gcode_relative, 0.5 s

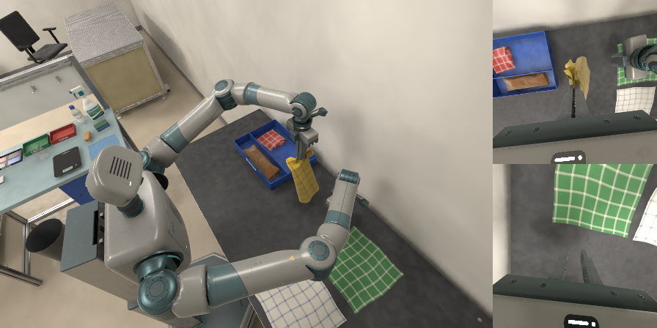R 741 -86 94, -6 -2 -100, -97 -25 7, 30. L 670 110 336, 0 0 -100, 19 -98 0, 3. Base. Camera 320 -497 1150, 12 63 -77, 93 -35 -13

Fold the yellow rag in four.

T1 G91 G1 X-0.2 Y0.3 Z0.1
T2 G91 G1 X30.7 Y76.4 Z8.7 A-0.4 B0.1 C-0.4 S0.0
